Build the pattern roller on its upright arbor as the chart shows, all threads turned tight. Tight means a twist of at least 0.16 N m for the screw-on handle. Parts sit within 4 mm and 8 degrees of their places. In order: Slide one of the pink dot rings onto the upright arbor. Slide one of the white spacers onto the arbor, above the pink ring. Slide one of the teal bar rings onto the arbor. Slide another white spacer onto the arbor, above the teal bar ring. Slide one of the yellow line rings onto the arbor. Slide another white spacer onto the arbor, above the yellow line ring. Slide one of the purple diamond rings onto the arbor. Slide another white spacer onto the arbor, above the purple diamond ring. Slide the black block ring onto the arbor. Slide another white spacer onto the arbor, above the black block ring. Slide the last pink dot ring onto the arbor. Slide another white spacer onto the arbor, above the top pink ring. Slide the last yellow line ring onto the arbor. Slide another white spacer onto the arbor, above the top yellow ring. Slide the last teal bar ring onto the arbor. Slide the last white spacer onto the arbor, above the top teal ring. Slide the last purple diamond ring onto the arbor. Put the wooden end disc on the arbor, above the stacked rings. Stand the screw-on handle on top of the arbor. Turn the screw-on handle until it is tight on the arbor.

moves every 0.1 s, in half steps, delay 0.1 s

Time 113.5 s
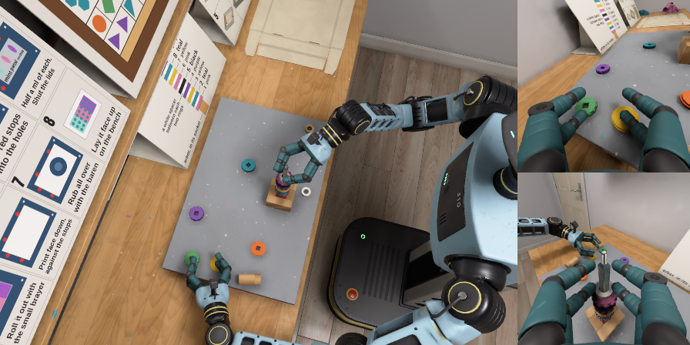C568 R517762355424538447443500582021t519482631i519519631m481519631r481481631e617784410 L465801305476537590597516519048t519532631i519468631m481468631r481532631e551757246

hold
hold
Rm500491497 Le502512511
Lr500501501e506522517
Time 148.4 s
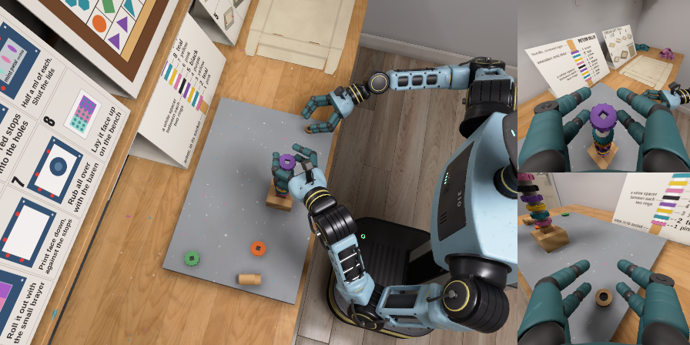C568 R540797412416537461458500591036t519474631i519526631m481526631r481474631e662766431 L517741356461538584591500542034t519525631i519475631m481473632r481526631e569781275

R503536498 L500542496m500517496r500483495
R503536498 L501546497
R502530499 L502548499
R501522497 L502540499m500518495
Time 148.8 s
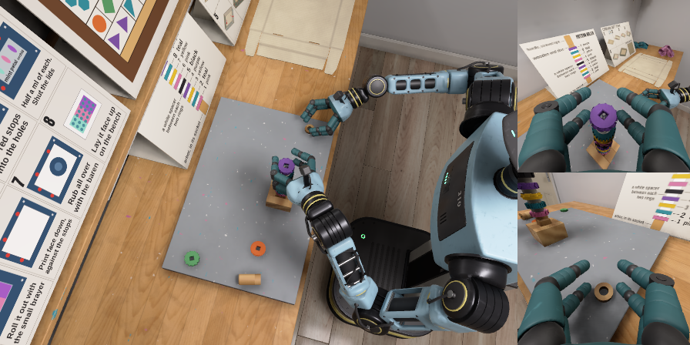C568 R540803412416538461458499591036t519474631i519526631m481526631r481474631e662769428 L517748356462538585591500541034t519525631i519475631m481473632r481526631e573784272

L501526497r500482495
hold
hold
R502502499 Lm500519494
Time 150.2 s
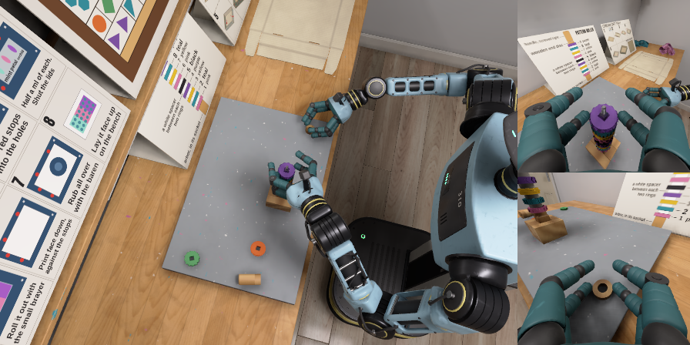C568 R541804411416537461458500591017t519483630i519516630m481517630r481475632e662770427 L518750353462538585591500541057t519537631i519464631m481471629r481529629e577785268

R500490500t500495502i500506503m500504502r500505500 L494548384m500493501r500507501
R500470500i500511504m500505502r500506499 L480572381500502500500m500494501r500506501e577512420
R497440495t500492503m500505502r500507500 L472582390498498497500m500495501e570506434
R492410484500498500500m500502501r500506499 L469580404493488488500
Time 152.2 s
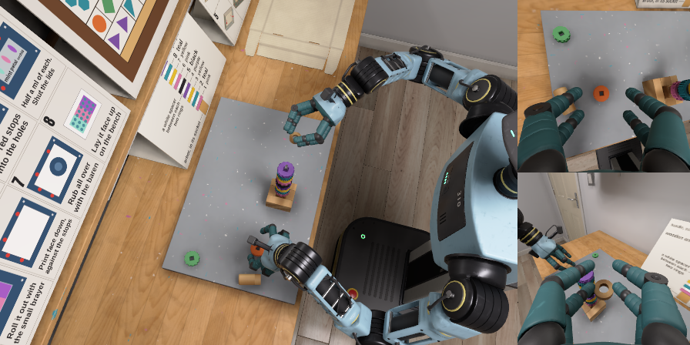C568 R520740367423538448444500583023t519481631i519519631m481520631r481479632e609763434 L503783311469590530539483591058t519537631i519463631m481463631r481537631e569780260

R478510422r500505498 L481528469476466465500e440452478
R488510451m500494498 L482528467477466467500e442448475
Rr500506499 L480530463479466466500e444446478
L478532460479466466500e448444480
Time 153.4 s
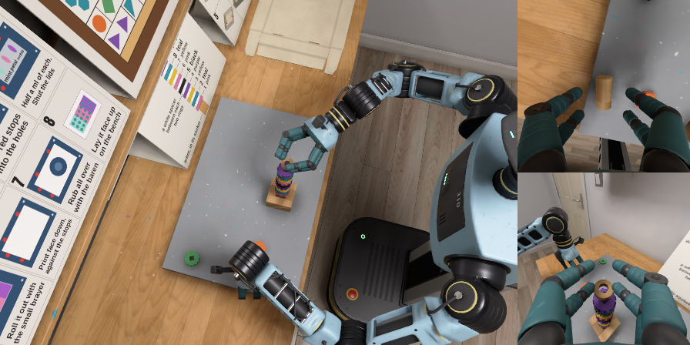C568 R517741355424538447443499582023t519481631i519519631m481520631r481480631e602765428 L494795295500600500499500600058t519537631i519463631m481463631r481537631e553764252

hold
Rr500508498
hold
R504500502 L503498501
R502500503r500509498
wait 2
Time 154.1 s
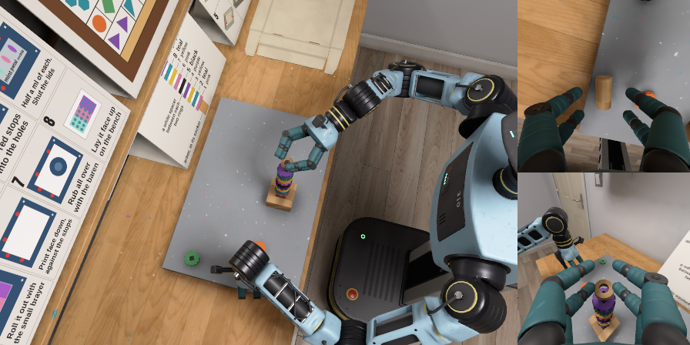C568 R517741355424538447443499582023t519481631i519519631m481520631r481480631e603765428 L494795296500600500500500600058t519537631i519463631m481463631r481537631e553764252

Rm500493498
Rr500508497
hold
Rm500492498 Lt500495500i500505500m500505500r500495500
R503506498 L503504501
R503516498 L503508501t500495500i500505500m500505500r500495500e499494494
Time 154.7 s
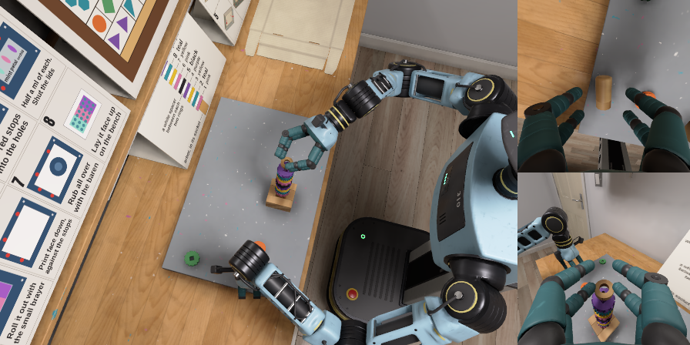C568 R517741355424538447443499582023t519481631i519519631m481520631r481481631e603765428 L494795296500600500500500600054t519535631i519465631m481465631r481535631e553764252

R503526498 L503512501t500495500i500505500m500505500r500495500e498492489
R503532498m500491498 L503512501t500494500i500509499m500509499r500491499e497490488
R503534501 L502512499t500498500i500503500m500503500r500497500e497490488
R503532501 L503512501t500493499i500511498m500511498r500489498e498490489
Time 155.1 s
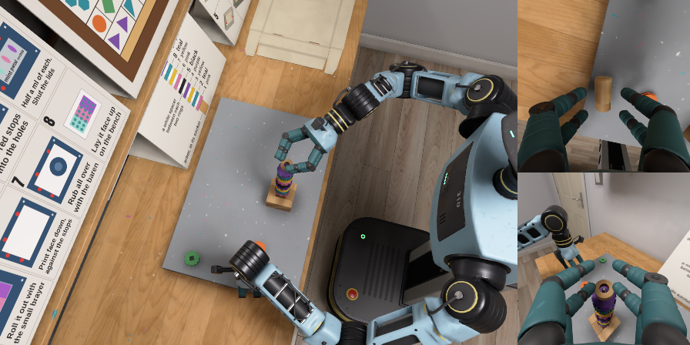C568 R517745355424538447443499582023t519481631i519519631m481520631r481481631e605767428 L494797296500600500500500600040t519528631i519472631m481472631r481528631e553763250

R503522501 L503516501t500501500i500498500m500498500r500502500e498492489
Rm500491497 L503522498e499494491
L503530498i500495501r500505501
L503534498
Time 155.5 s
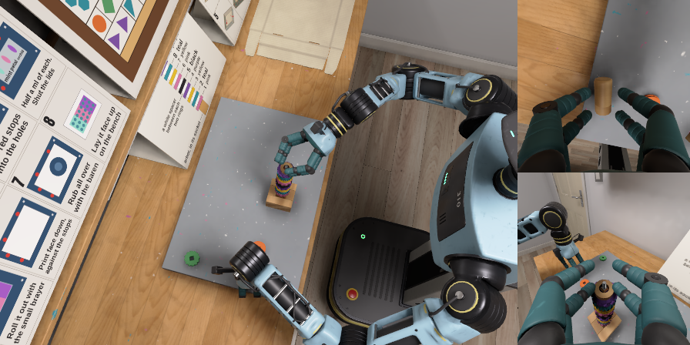C568 R517749355424538447443500582023t519481631i519519631m481520631r481480631e607768428 L495800296500600500500500600039t519528631i519473630m481473631r481527630e553762248

Rm500491497r500509497 L503532501
L503526501
Rm500491497 L503516501
L503508501
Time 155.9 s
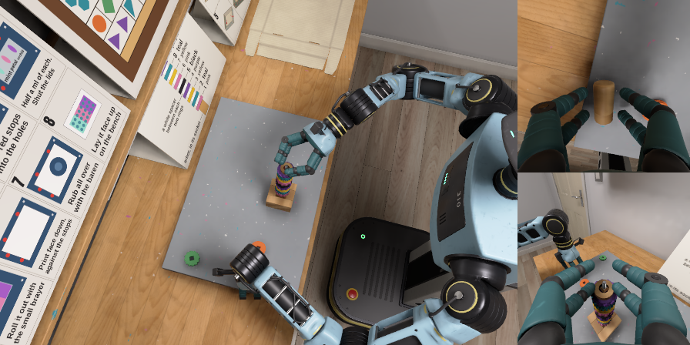C568 R517749355424538447443499582023t519481631i519519631m481520631r481480631e607768428 L495805296500600500500500600042t519529631i519471631m481471631r481529631e554763248

hold
hold
hold
R502498499t500494500i500506500m500497498r500503498 Lt500494500i500505500m500506500r500495500
Rt500493500i500507500m500499498r500502498 L503496501t500490500m500510500
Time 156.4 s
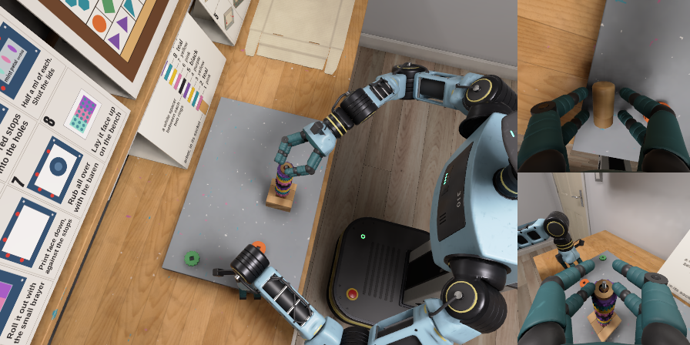C568 R517749355424538447443499582023t519480631i519520631m481520631r481480631e607768428 L495806296500600500500500600041t519529631i519471631m481471631r481529631e554763248

Rm500500498r500501498 Lt500495500m500505500r500495500
R503496501m500500499r500500499 Lt500495500i500505500m500505500r500495500
R518490510505494497500m500501499r500499499 Li500505500m500503500r500495500
R534484521511488495500m500501500r500498500
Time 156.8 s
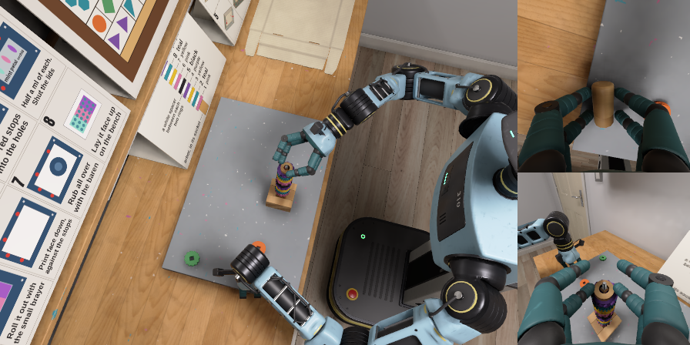C568 R517748355424538447443499582036t519474631i519526631m481521630r481479630e607767428 L495805296500600500500500600028t519521631i519477631m481478631r481523631e554763248

R541480529521480492500m500502500r500497500 Lt500493497i500511496m500512496r500489496
R541480531529474489500m500504501r500496501 L503494501t500485494i500522491m500523491r500478491
R535478530534470486500 L503476501t500483493i500525489m500525489r500475489
R529478529535468485500m500503501 L501452502500504504500t500485495i500522491m500522491r500478491
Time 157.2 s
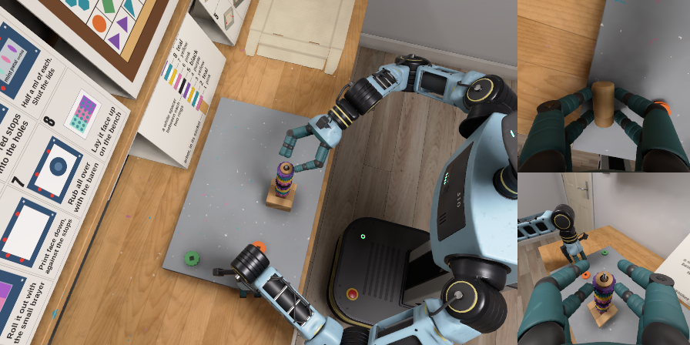C568 R522746359431547445435493576037t519474631i519526631m481524630r481476630e607761434 L495805296500600500500500600024t519519630i519479630m481481631r481520630e554763248

R524478528535466485500 L504424507501512516500t500486495m500521491r500479492
R520478528537466487500r500499501 L507404515502522527500t500487495i500521492r500480492
R517478527537466487500 L510398520502528534500i500520492m500520491
R516480526537466487500 L513400525504532537500r500481492
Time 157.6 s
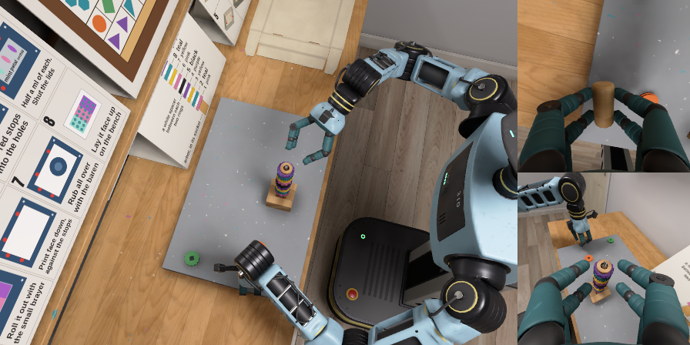C568 R526743363445562444422485561037t519474631i519526631m481526631r481474631e602752437 L495794297491600501506500600024t519519630i519479630m481481631r481520630e553761246

R513480525535466485500 L515408528505534539500m500520492e501480471
R511480526535466485500 L514414531508534540500
R511480526537468487500 L515420533510534539500
R511482526538468486500 L517424532512534539500
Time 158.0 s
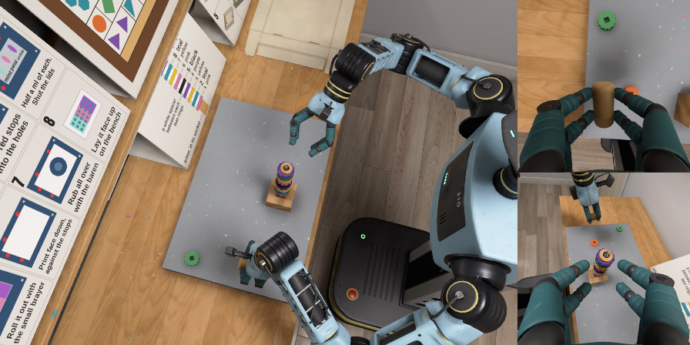C568 R528741368460576449411481543037t519474631i519526631m481526631r481474631e595744436 L496779302471595507524500597024t519519630i519479630m481481630r481520630e554758241

R511482526537468487500 L518428533514534538500
R510482524538466486500e465440489 L518432533516534537500
R509482525537466487500e469428491 L518434533518536536500
R510482527537468487500e475424494 L519436535520536537500
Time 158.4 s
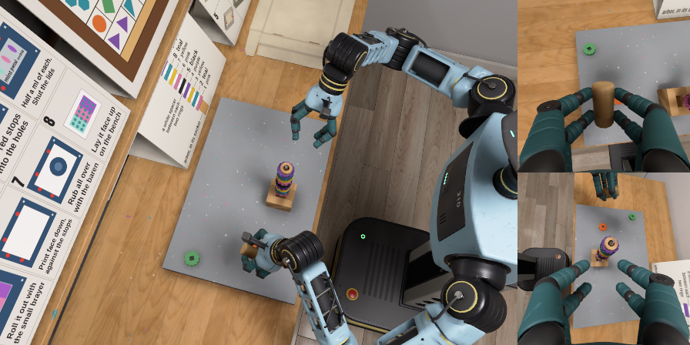C568 R530738372474587459404482522037t519474631i519526631m481526631r481474631e589736434 L498768307454587521541500591024t519519630i519479630m481481630r481520630e556757237

R509482530537468487500e479426492 L519440535522536536500
R510482531537468487500e481424493 L520442537524534535500
R509482534537468487500e483426487 L520444537525534534500
R510482536537468487500e487426487 L521446539527534533500
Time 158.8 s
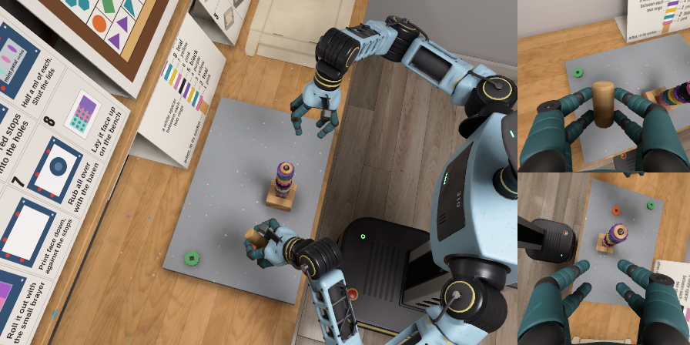C568 R531736377486595473401486502037t519474631i519526631m481526631r481474631e587724433 L501759313445573539558500582024t519519630i519479630m481481630r481520630e560758232

R510480539537468487500e493430488 L521448539527536533500
R510482543537468487500e494434487 L522450540529536532500
R509480549530472488500e503442493 L523452542529536529500
R508484551525478491500e510454501 L523454545531534528500
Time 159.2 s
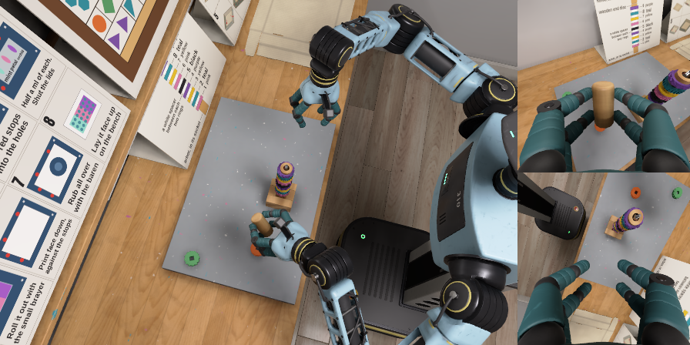C568 R532734383497600491402495482037t519474631i519526631m481526631r481474631e586714432 L504750320443557559572500569024t519519630i519479630m481481630r481520630e565759228

R506488541e508468502 L523456549533534527500
R506492525510494496500 L524460551536534525500
R505496511 L525464555537534522500
L526466557537534522500
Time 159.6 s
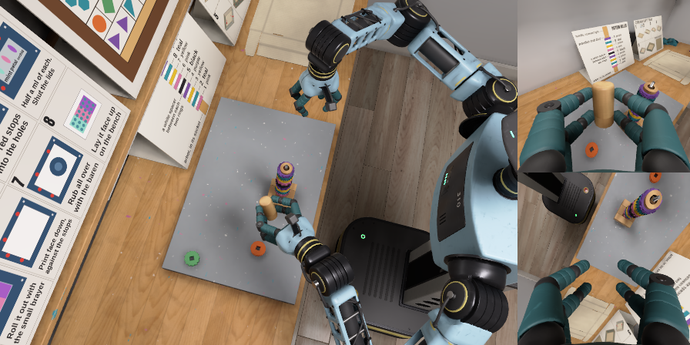C568 R533732389500600499403500475037t519474631i519526631m481526631r481474631e587710432 L507744328449537578584500555024t519519630i519479630m481481630r481520630e568762228

L527470563538534519500
L530476571539534518500
L533486581540534515500
L536494588539532514500
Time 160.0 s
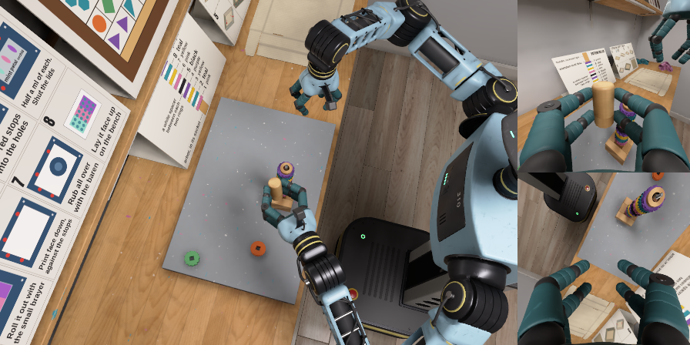C568 R533732389501600500403501475037t519474631i519526631m481526631r481474631e587710432 L511739338462516591592500538024t519519630i519479630m481481630r481520630e569767233

L536504588528524511500
L531510582
L523510556
L515506533503504501500
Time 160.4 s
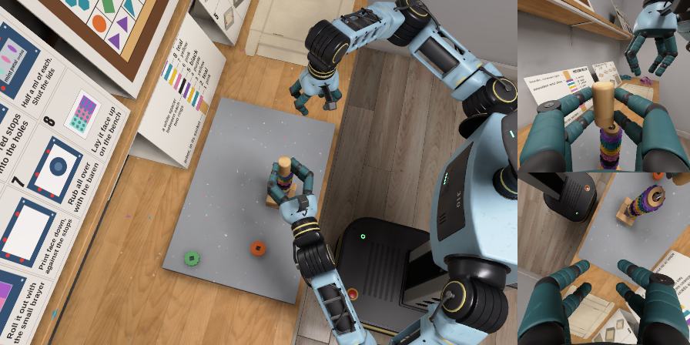C568 R533732389501600500403501475037t519474631i519526631m481526631r481474631e587710432 L516739351473500596596500527024t519519630i519479630m481481630r481520630e568773242

hold
hold
hold
hold
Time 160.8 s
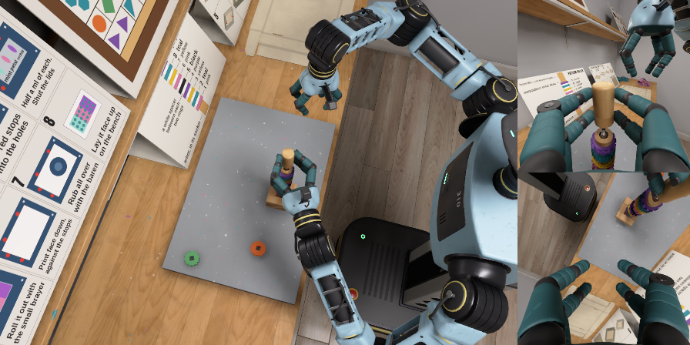C568 R533732389501600500403501475037t519474631i519526631m481526631r481474631e587710432 L517739354475500597597500525024t519519630i519479630m481481630r481520630e568774243

hold
L502504499498500501500
L502508499499500503500
L502512499498500504500
L502512499
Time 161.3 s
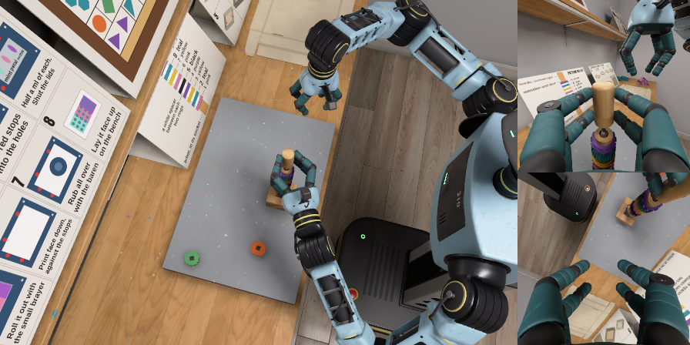C568 R533732389501600500403501475037t519474631i519526631m481526631r481474631e587710432 L517741354475500597597501525024t519519630i519479630m481481630r481520630e568774243

L502512499
L502510499
L502508499
L503508501
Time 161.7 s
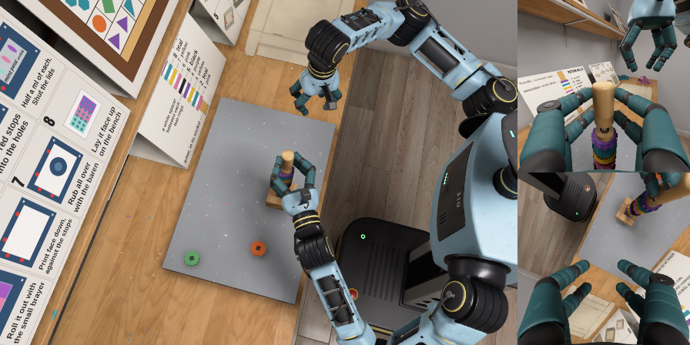C568 R533732389501600500403501475037t519474631i519526631m481526631r481474631e587710432 L517742354475500597597502525024t519519630i519479630m481481630r481520630e569774242

L503508501
L503508501
L502508499
L502508499
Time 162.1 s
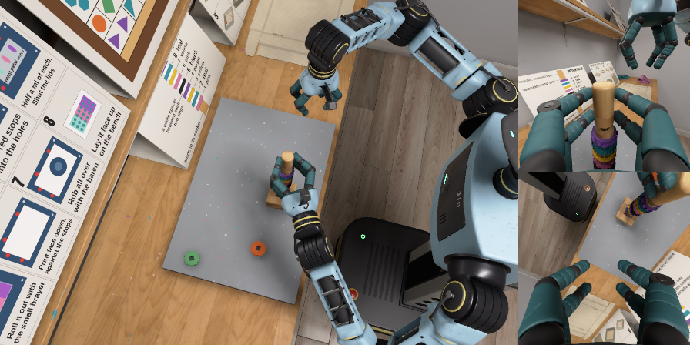C568 R533732389501600500403501475037t519474631i519526631m481526631r481474631e587710432 L517744354475500597597502525024t519519630i519479630m481481630r481520630e569774242

L502508499
hold
hold
hold
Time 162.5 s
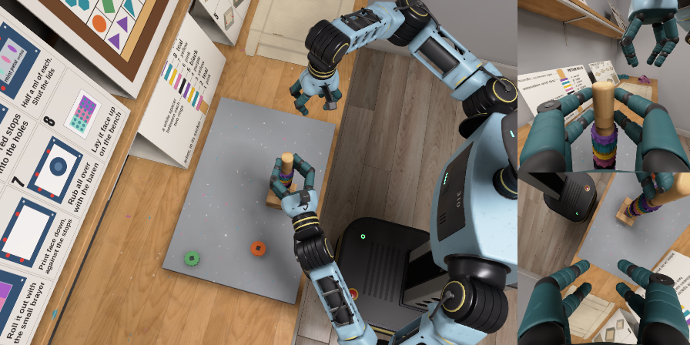C568 R533732389501600500403501475037t519474631i519526631m481526631r481474631e587710432 L517745354475500597597502525024t519519630i519479630m481481631r481520630e570774242

Li500521492m500521491
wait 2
R502498499500454500500t500502500i500496499m500498500r500504499e511474503 Lt500493498i500512496m500512496r500489497
R502498499500408500500t500506498i500490497m500491498r500510497e522452505 L503498501t500499500i500501500m500501500r500499500
R503498501500370500500t500503499i500495499m500496499r500505499e531432504 Lt500502500i500498500m500498500r500502500
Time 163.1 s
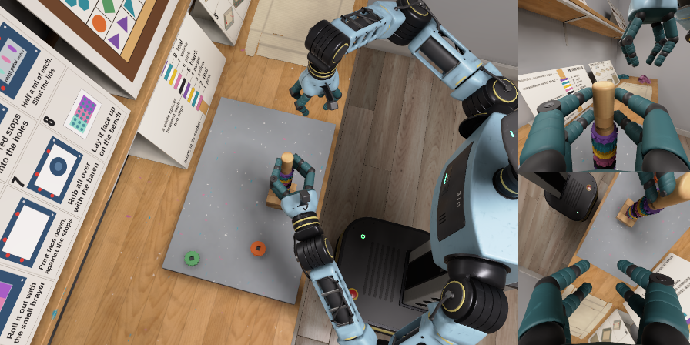C568 R533732389501600500409501458032t519476631i519523630m481524630r481477631e588707432 L517745354475500597597502525025t519520630i519479630m481480631r481521631e570774242

R503498501498356501500t500507499i500490498m500490498r500510498e525446503 Lt500504500i500496500m500496500r500504500
R504498502498350501500t500498501i500504501m500503501r500496501e519458500 Lt500509500i500491500m500490500r500509500
R503498501498348501500 Lt500519500i500482500m500480500r500519500
R503500501500346500500e502494499 L501500502t500516500i500485500m500484500r500516500
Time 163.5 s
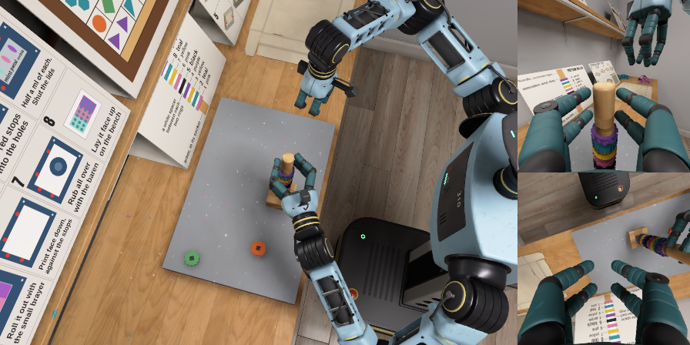C568 R533732389500600500465500406027t519477631i519521630m481521630r481480630e592700433 L517745354475500597597502525043t519530631i519470631m481471631r481529631e570774242

R502500499500348500500i500503501 Lt500510500r500511500
R502500499500348500500e501494497 Li500496500
R502498499500354500500
R503498498500392500500
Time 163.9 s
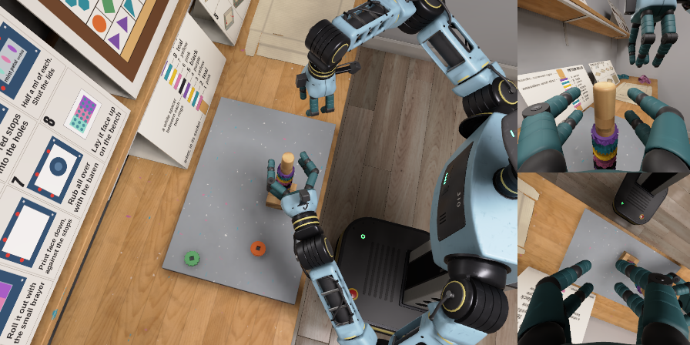C568 R533732389500600500544500410032t519476631i519524631m481523631r481477631e592699433 L517745355475500597597502525063t519540631i519461631m481461631r481539631e570774242

R504498500500436500500
hold
hold
hold
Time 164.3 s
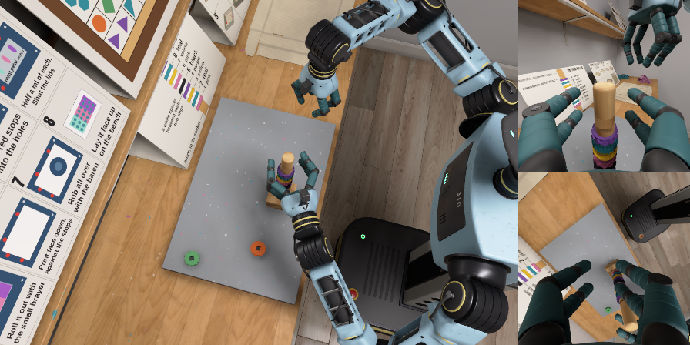C568 R533732389501600500567499426032t519476631i519524631m481523631r481477631e592700433 L517745355475500597597502525063t519540631i519461631m481461631r481540631e570774242

hold
R502500499501456502500e499498498 L508498479
R502500499500410500500 L512500458
R502498499500370500500e501494497 L513500426
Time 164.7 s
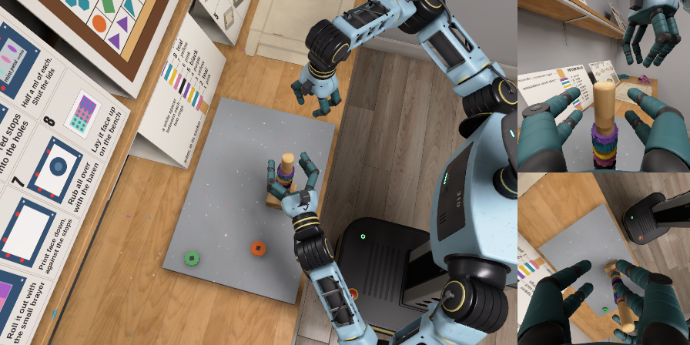C568 R533732390500600500579500439032t519476631i519524631m481523631r481477631e592700433 L518745352475500597597502525063t519540631i519461631m481461631r481540631e571774240

R501498494500362500500 L510500402494500499500
R493498476500390500500e488490484 L501500387485500495500
R482498455501428502500 L493500382473502491500
R467498427501456502500 L483502384465502489500
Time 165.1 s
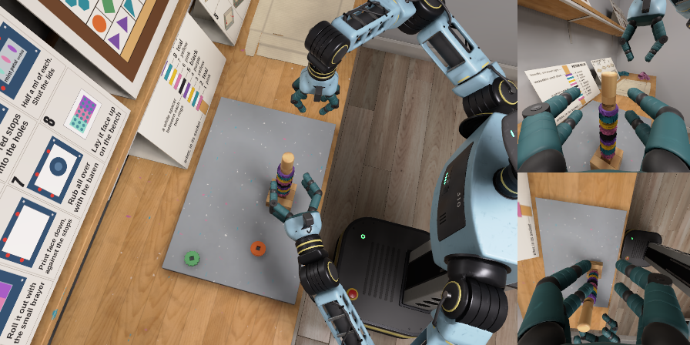C568 R532732387501600500600499497032t519476631i519524631m481523631r481476631e590699431 L518746336474507596597501526063t519540631i519461631m481461631r481540631e577766226

R457500407501466502500 L477502387459502487500
R451500389498466501500 L476502388458502488500
R449500383498466501500e438494400 L477502390460502489500
R452498388498468501500e446494397 L481500404471502492500
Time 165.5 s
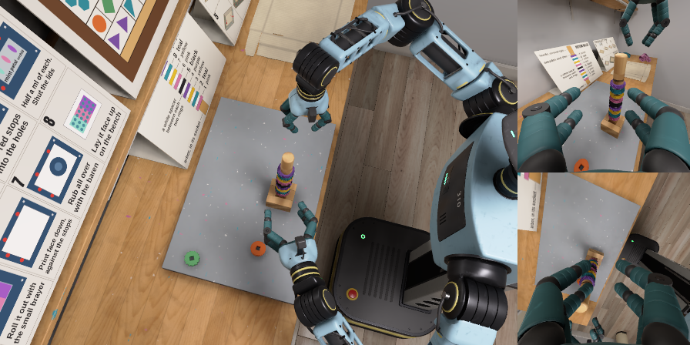C568 R524732372501600500599499516032t519476631i519524631m481523631r481476631e581698419 L514747319477529593597500524063t519540631i519461631m481461631r481540631e579754216

R458498401499472503500e457492404 L485500422481502495500
R468498421499480503500 L493500450
R476502442499486503500 L498500473494500499500
R485512465 L501498490
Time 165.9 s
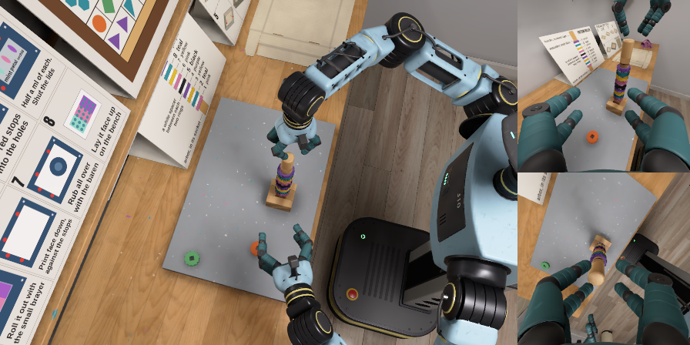C568 R518732358501600501596499528032t519476631i519524631m481523631r481476631e575697405 L512747309478536590597500524063t519540631i519461631m481461631r481540631e581750213

R494526483
R499540494
R502548499
R503546501
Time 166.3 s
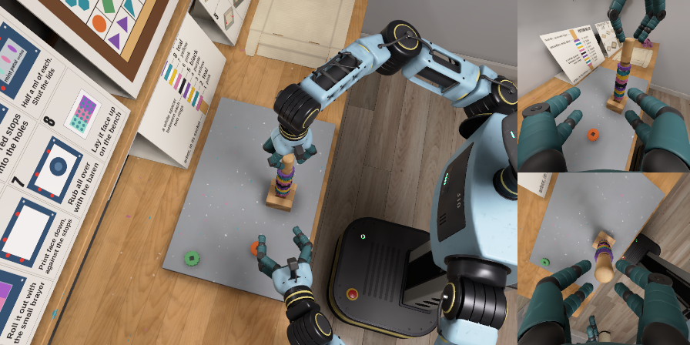C568 R517737355500600500596500530032t519476631i519524631m481523631r481476631e574699404 L512747308478537590597500524063t519540631i519461631m481461631r481540631e581750213

R504540502
R504526502
hold
hold
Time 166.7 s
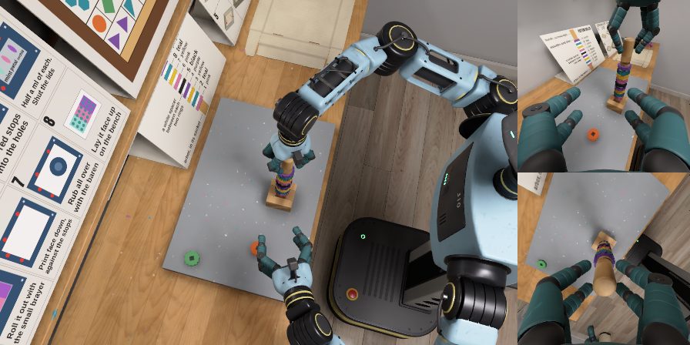C568 R517742355500600500596500530032t519476631i519524631m481523631r481476631e573702406 L512747308478537590597500524063t519540631i519461631m481461631r481540631e581750213

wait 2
Rt500506500i500494500m500495500r500505500
R504500502500502500500t500512500i500488500m500489500r500511500
R504500502500504500500t500512500i500488500m500489500
R505500504500506500500t500503500i500497500m500497500r500503500
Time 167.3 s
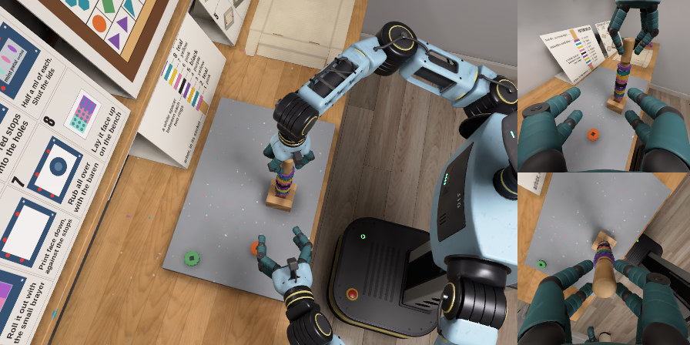C568 R517742355500600500596500529018t519483631i519517631m481518631r481482631e573702406 L512747308478537590597500524063t519540631i519461631m481461631r481540631e581750213

R504500502500506500500t500506498i500489496m500490497r500510497
R504500502500508500500t500503500i500497500m500496500r500504500
R503500501500508500500r500503501
R503500501500514500500t500502499i500496499m500496499r500504499
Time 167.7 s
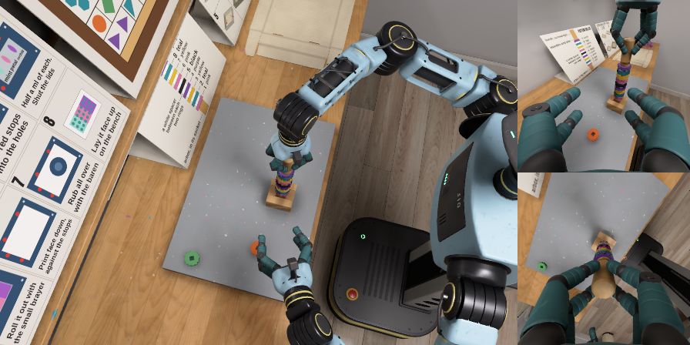C568 R517742355500600500597500526006t519489631i519511630m481511630r481489630e573702406 L512747308478537590597500524063t519540631i519461631m481461631r481540631e581750213

R504500502500526500500t500510495i500483491m500483492r500516492
R504500502498562501500t500514492i500477486m500477487r500522487
R504500502498600501500t500511494i500482490m500482490r500518490
R504498502500630500500t499510496i500484492m500485492r500517492
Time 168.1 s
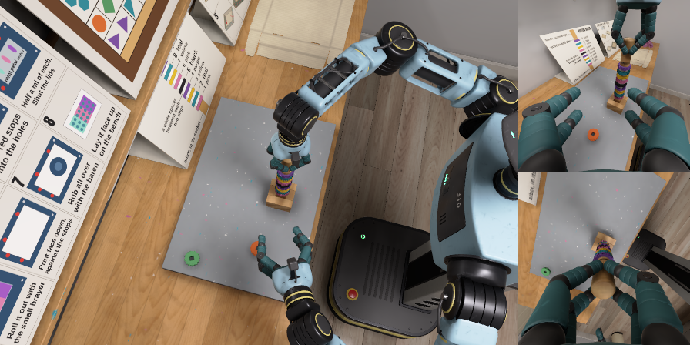C568 R517743355500600500600500507000t519493628i519506628m481506629r481492629e573702406 L512747308478537590597500524063t519540631i519461631m481461631r481540631e581750213

R503498501500646500500
R503498501500652500500i500484492m500484492r500517492
R503500501500654500500m500485492
R504500502500654500500t499507497i500486493m500486493r500515493
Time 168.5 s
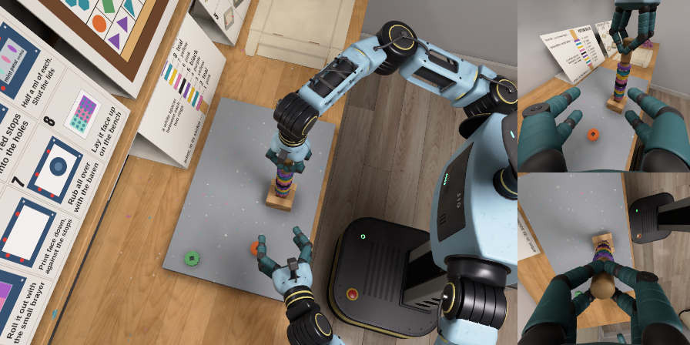C568 R517743355500600500577500436000t519494629i519506629m481507629r481492629e573702406 L512747308478537590597500524063t519540631i519461631m481461631r481540631e581750213

R502500503500652500500t499506497i500488494m500488494r500513494
R502502503500652500500t499505498i500489495m500489495r500512495
R502502503500652500500i500490496m500490496r500511496
R504502502500654500500t499504499i500491496m500491496r500510496
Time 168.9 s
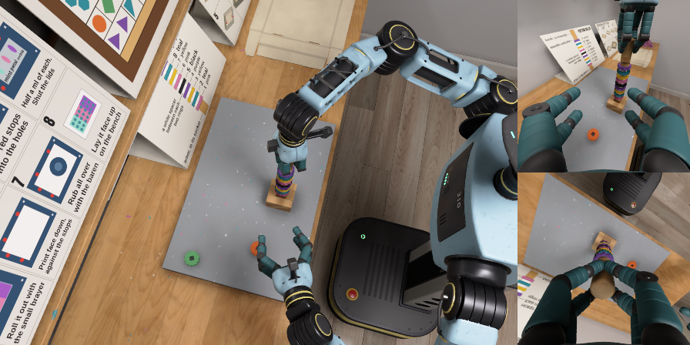C568 R517743355500600500506500400000t519493629i519506629m481507629r481492629e573701406 L512747308478537590597500524063t519540631i519461631m481461631r481540631e581750213

R504500502498654501500m500491496r500509496
R504500502498654501500i500492497m500492497
R504502502498654501500t499503499i500493497m500493497r500507497
R503502501500654500500i500494498m500494498r500506498
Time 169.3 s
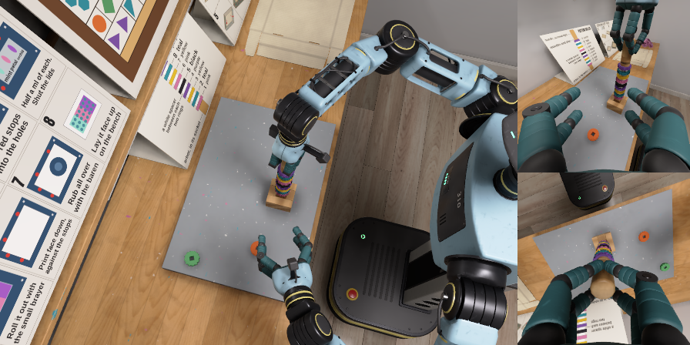C568 R517743355500600500431500428000t520493629i519507629m481508629r481492630e574701406 L512747308478537590597500524063t519540631i519461631m481461631r481540631e581750213

R503500501500652500500t499501499i500495498m500496498r500505498
R503500501500652500500t499501500i500496499m500497499r500504499
R504502502500652500500t499500500i500497499r500503499
R504502502500654500500m500497499
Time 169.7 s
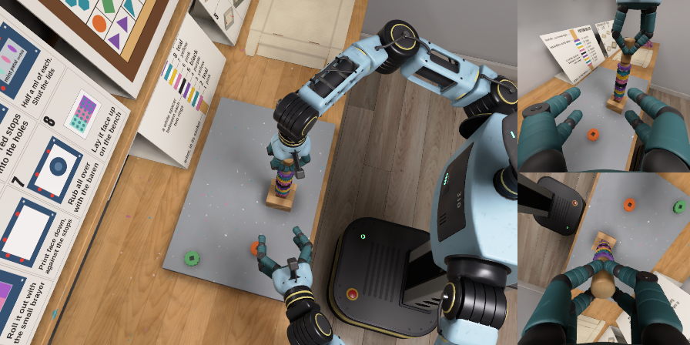C568 R517743355500600500400500501000t519493629i519507630m481508630r481491630e574700406 L512747308478537590597500524063t519540631i519461631m481461631r481540631e581750213

R504500502498654501500
R504500502498654501500t499500500i500498499m500498499r500502499
R504500502500654500500
R503502501500654500500
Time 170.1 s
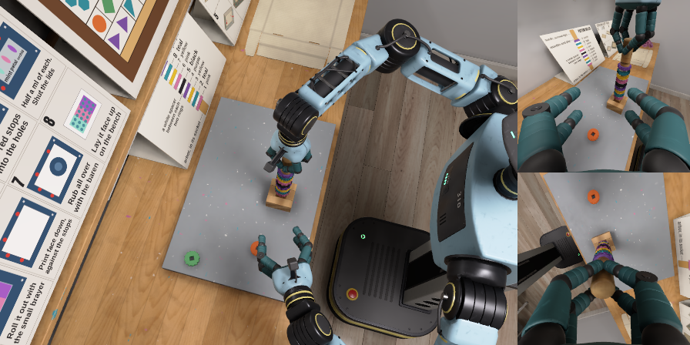C568 R517743355500600500433500574000t519493630i519507630m481508630r481491630e574700406 L512747308478537590597500524063t519540631i519461631m481461631r481540631e581750213

R503500501500652500500
R503500501501652502500r500503499
R504500502500646500500t499501500i500497499m500497499
R504500502500608500500
